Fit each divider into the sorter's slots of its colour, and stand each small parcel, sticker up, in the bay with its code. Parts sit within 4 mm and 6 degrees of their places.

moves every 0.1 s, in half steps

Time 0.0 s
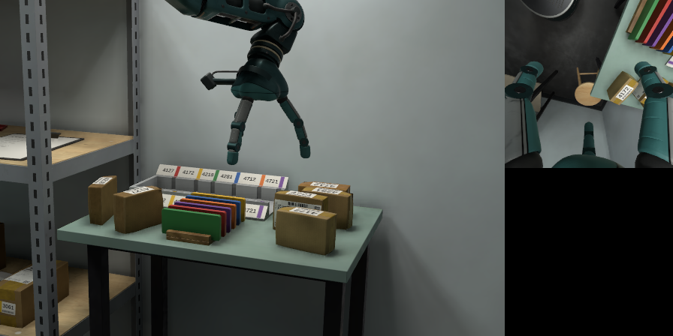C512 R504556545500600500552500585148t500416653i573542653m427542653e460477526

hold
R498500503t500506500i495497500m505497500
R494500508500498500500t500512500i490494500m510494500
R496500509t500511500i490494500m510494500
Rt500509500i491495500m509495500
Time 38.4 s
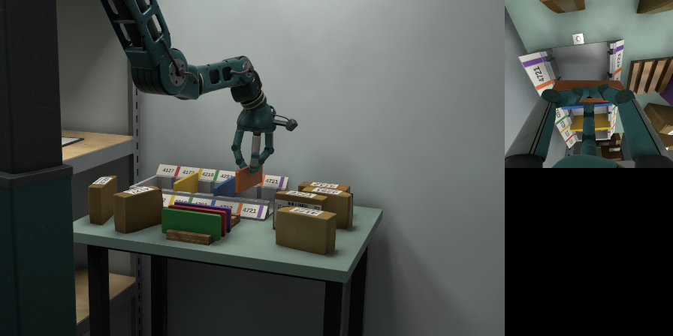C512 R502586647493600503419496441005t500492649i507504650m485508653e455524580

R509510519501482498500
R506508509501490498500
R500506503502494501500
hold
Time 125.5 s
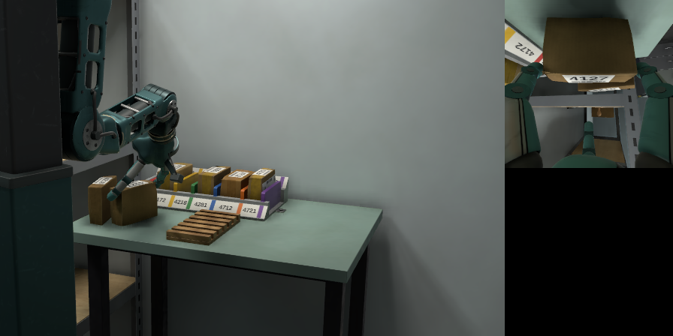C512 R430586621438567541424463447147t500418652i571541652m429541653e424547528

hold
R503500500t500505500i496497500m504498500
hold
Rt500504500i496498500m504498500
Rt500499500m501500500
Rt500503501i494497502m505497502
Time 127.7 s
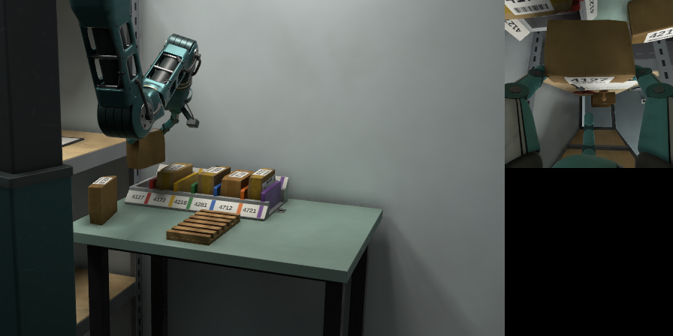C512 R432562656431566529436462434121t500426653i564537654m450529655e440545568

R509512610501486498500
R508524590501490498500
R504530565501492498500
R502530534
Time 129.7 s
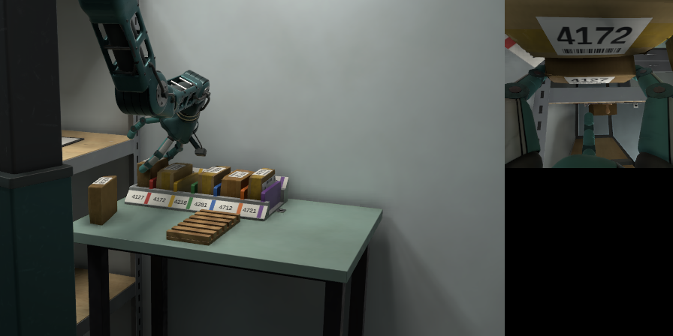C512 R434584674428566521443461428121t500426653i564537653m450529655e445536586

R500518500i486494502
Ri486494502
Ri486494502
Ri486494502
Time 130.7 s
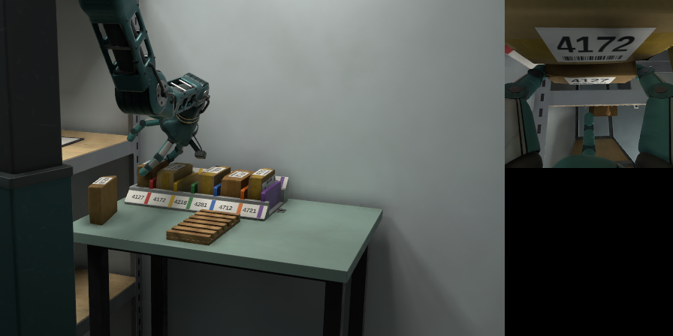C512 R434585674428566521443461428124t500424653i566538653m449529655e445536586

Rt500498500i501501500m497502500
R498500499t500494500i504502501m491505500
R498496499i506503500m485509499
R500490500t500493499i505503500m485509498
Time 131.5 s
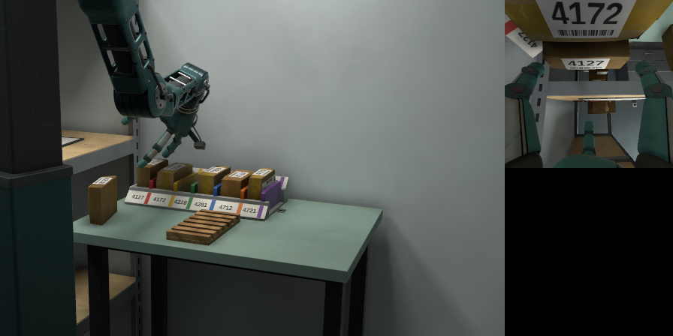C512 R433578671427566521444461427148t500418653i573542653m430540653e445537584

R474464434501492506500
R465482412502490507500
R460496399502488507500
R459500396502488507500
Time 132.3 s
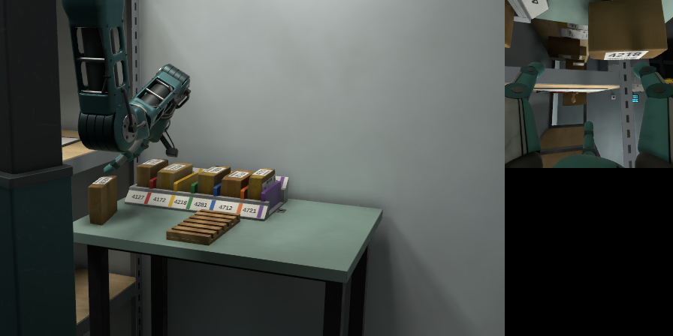C512 R417574632420558512458459419147t500418652i571541653m430541653e435548553

R469500423500490507500
R478500442499492504500
R486500465500494503500
R493500482
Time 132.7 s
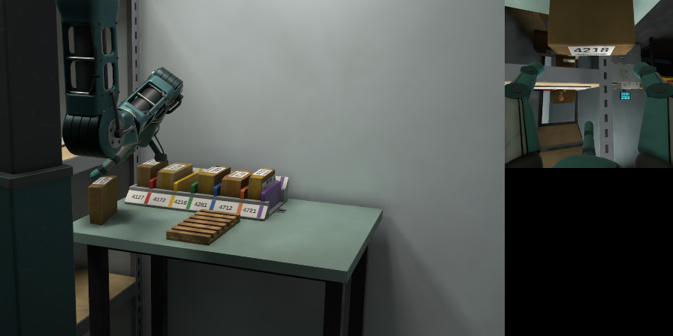C512 R413574622418556508463459417147t500418652i571541653m430541653e431549542

R496500495
hold
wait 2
R500512500500498500500
R498526499
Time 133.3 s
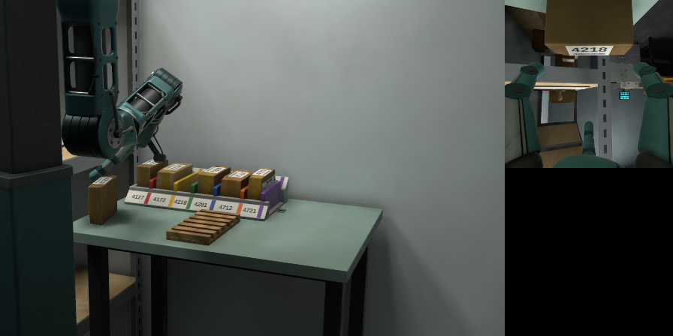C512 R413575621418556508464459416147t500418652i571541653m430541653e431549541

R498536499500498500500
R500538500
R500534500
R500528500
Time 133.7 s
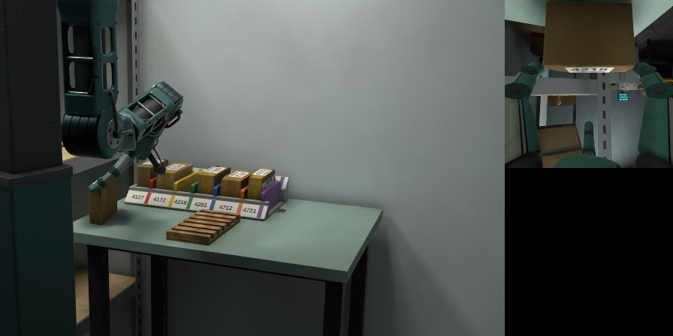C512 R412582621417556507465459416147t500418652i571541653m430541653e430549541

R500518500
R500510500
R500504500
hold
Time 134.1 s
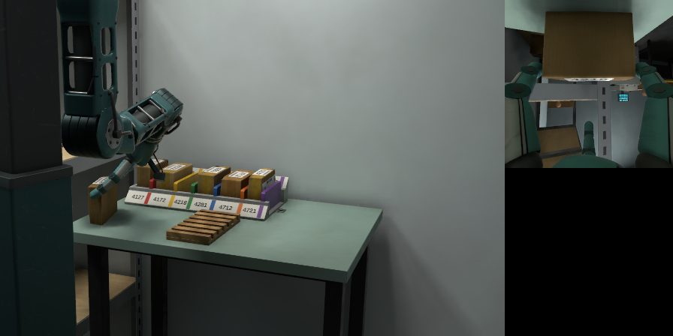C512 R412585621417556507465459416147t500418652i571541653m430541653e430549541

hold
Rt500503500i498499500m501499500
Rt500505500i496498500m503498500
R503500500t500505500
Rt500504500i497498499m503498499
Rt500500501i499499500m501499500
Rt500504502i493496502m506496502
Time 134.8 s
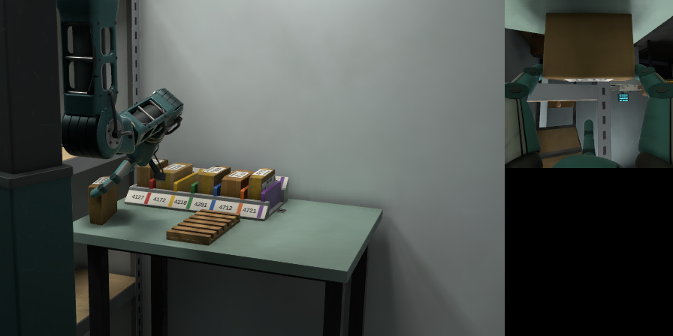C512 R413585621417556507465459416136t500423653i566538652m434538653e430549541

Rt500509502i487492503m512493503
Rt500511502i485491503m514492503
Rt500511501
Rm506497500
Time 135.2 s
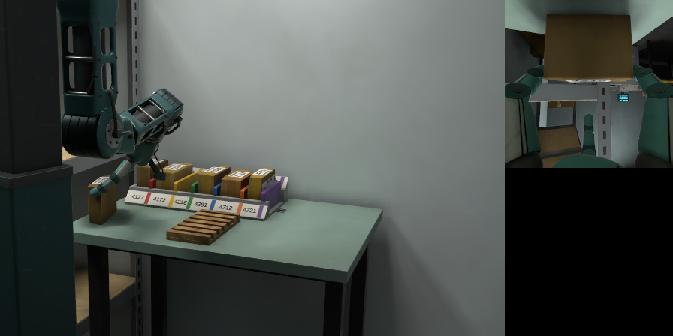C512 R413585621417556507465459416123t500426654i564537654m447531656e430549541

Rt500508501i489494502m500500499
Rt500504501i492496501m496503499
Rt500503501i495497501m492504499
Ri494497501
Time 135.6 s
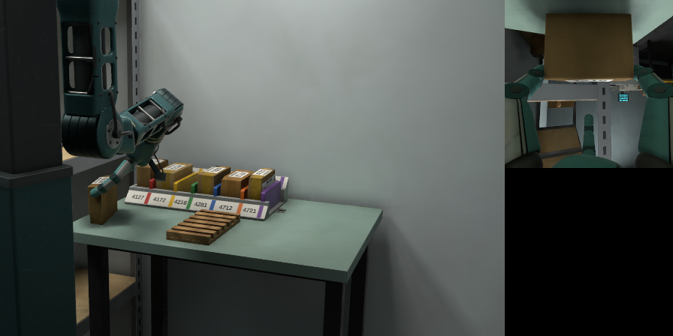C512 R413585621417556507465459416125t500426653i565537653m445532655e430549541

Rt500508501i489494502m502499500
R500496500t500510501i486492502m507496500
R500482500t500511501i483490501m510494500
R500464500t500512501
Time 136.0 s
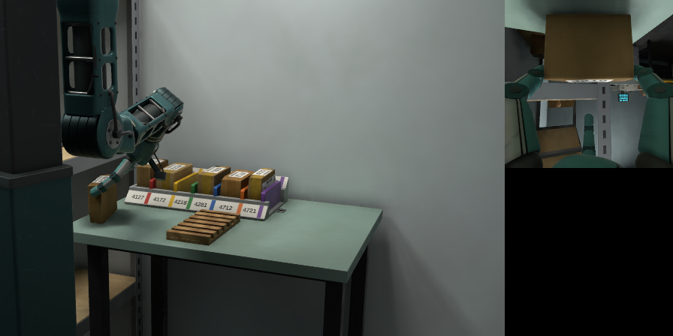C512 R413584621417556507465459416121t500426653i564537653m448530655e430549541

R506436505499502502500
R515414513499504502500
R532408528500506500500
R548418543500506500500
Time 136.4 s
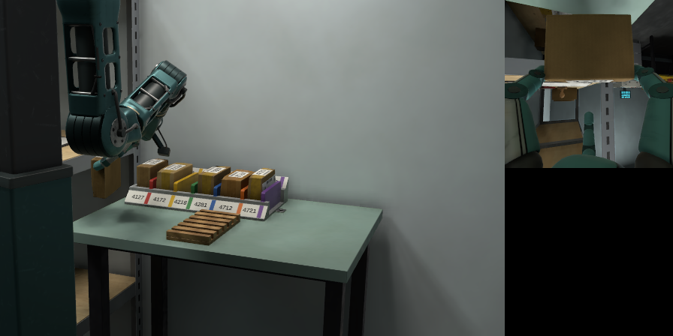C512 R415570623417556509463458417118t500427653i564537652m452528655e432549546

R566440558500508500500
R578464567499510502500
R583484570500512503500
R584494571502512501500
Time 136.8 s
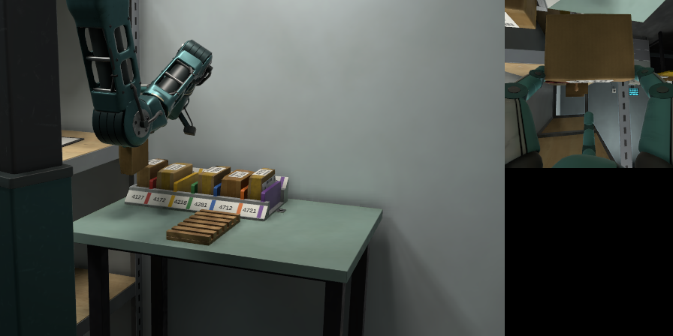C512 R429559635418555514458458419118t500428653i564537652m452528655e441546561

R584498571500512500500
R584500571500512500500
R584502571500512500500
R583504570501512498500
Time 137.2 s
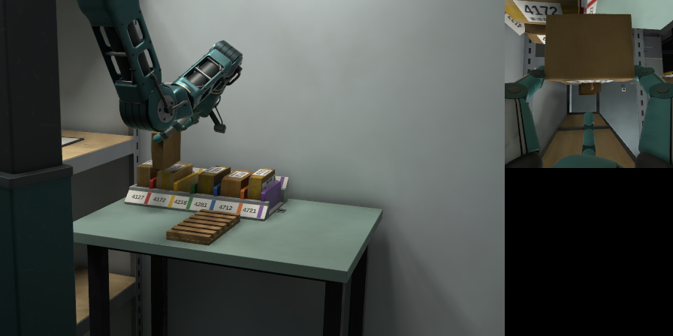C512 R446559650418554520452458423118t500428653i564537652m452528655e452540574

R576510565501512498500i483492502
R564516554501512498500i483492502
R541524535i483492502
R521530515i483492502
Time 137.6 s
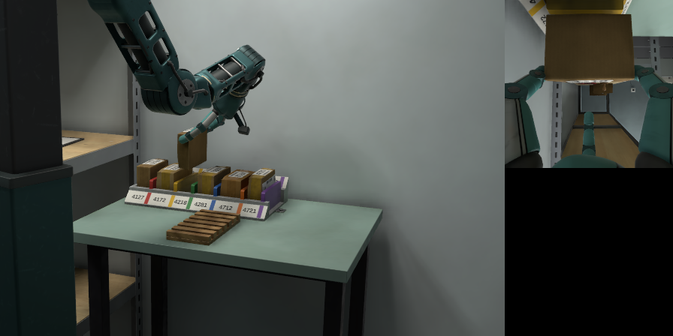C512 R462562663420554527447458427118t500428653i564537652m452528655e460534582

R505528504i482492502
R500518500i482492502
R498510499i482492502
Ri482492502
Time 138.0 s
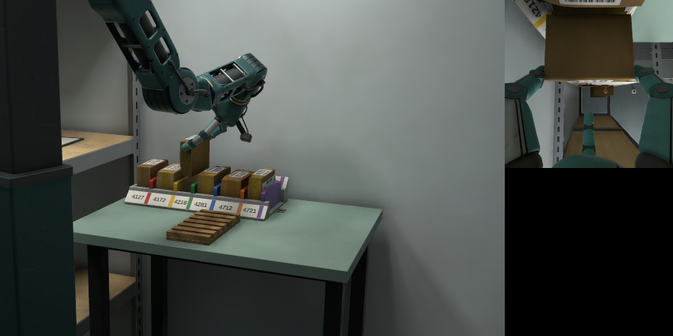C512 R462567664421555527446458427118t500428653i564537652m452528655e460534582

Ri482492502
Ri482492502
Ri482493502
R500506500i482493502
R500512500i482493502
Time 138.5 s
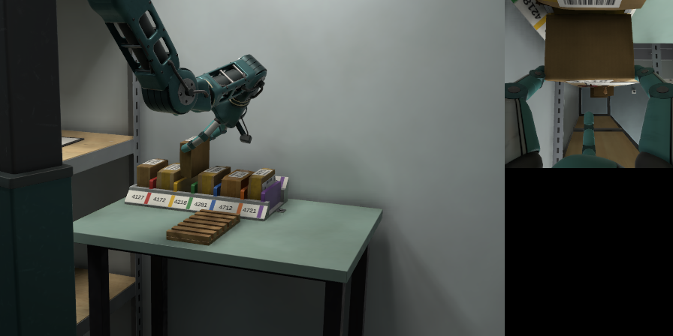C512 R462568664421555527446458427118t500428653i564537652m452528655e460534582

R500518500i482493502
R500522500t501511501i482493502
R500528500t501511501i482493502
R500534500t501511501i482493502
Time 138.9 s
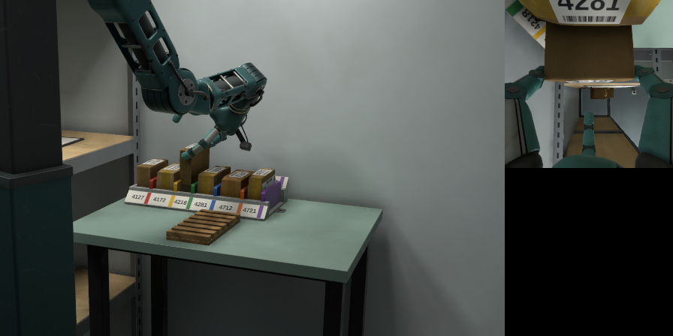C512 R462573664421555527446458427118t500428652i564537652m452528655e460534582

R500540500t501511502i482493502
R500544500t501511502i482493502
R500540500t501511502i482493502
R501532498t501511502i482494502
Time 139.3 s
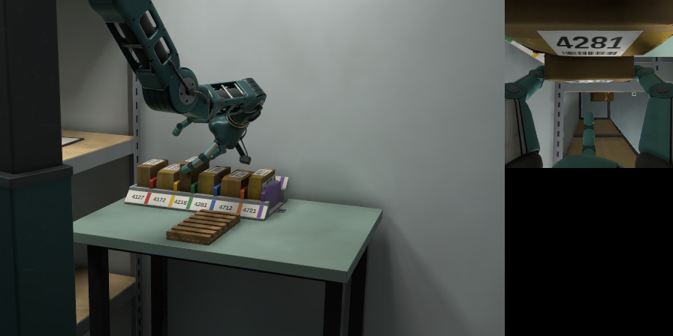C512 R462581664421554527446458427118t500427652i564537652m452528655e460534582

R500524500i482494502
R500518500t501511501i482494502
Rt501511501i482494502
Rt501511501i482494502
Rt501512502i482494502
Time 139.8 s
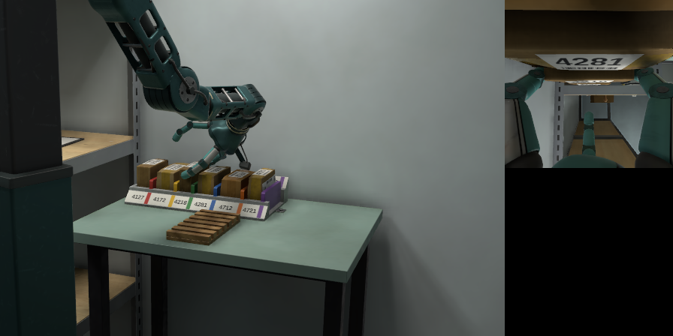C512 R462584664421554527446458427118t500427652i564537652m452528655e460533583

Rt501512502i482494502
Rt501509502i486496502
Rt500503501i496499501
R500500500t500499500i501500500m499500500
Rt500499500i501501500m499501500
Rt500499500i501501500m498501500
Rt500499500i502501500m497502500
R500498500t500496500i504502500m492505500
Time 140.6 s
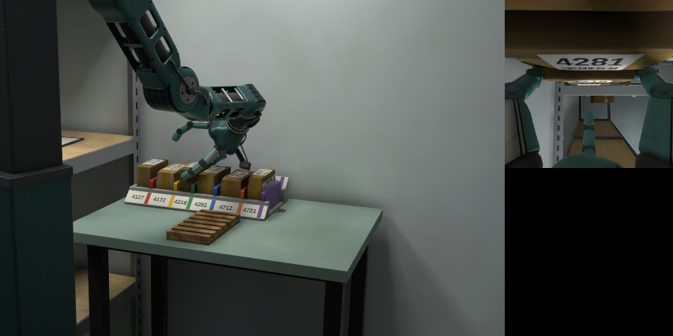C512 R462584664421555527446458427124t500424652i567538652m451529655e460533583

R498494499t500491500i508505500m482510499
R498490499t500494500i506503500m482511498
R500482500
R500468500t500501501i499499501m493504499
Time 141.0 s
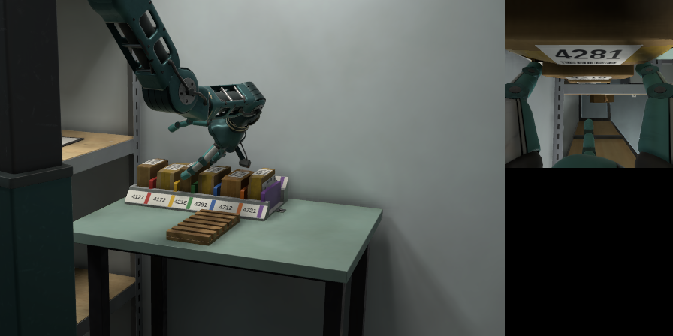C512 R462583664421555527446458427147t500416652i574543652m434538654e460534582

R499442494i498499501m497502499
R497420488t500501500i497499500
R491420471t500501500i498499500
R485436452
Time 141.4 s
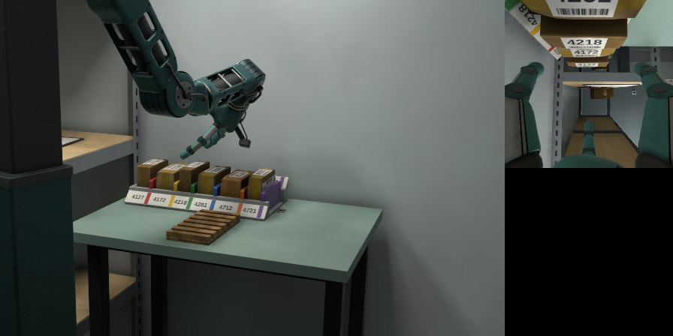C512 R462568661421555528445459427148t500417652i571541652m429541653e458536579

R478462432
R475482422
R476496431
R483500448
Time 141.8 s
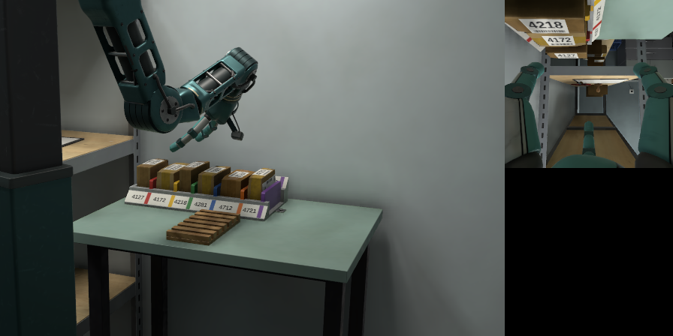C512 R457563647421555528445459427148t500418652i571541652m429541653e452542569

R492500470
R496500485
R499500494
hold
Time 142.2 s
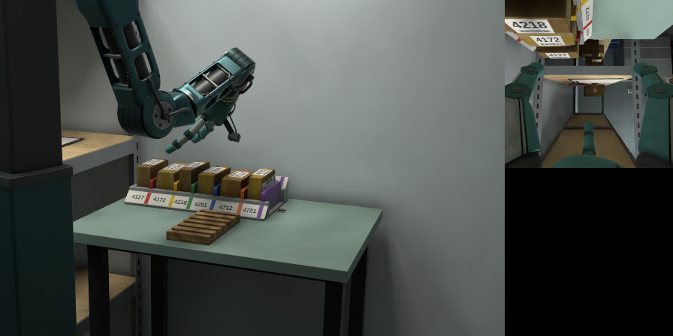C512 R456563642421555527446458427147t500418652i571541652m429541653e451543566

hold
hold
hold
hold
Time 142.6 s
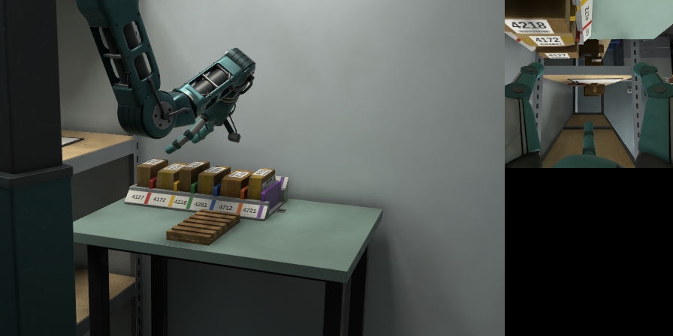C512 R456563642421555527446458427147t500418652i571541652m429541653e451543566

hold
hold
hold
hold
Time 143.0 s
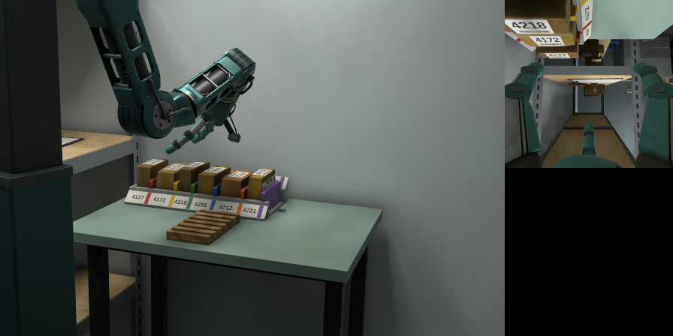C512 R456563642421555527446458427147t500418652i571541652m429541653e451543566

done
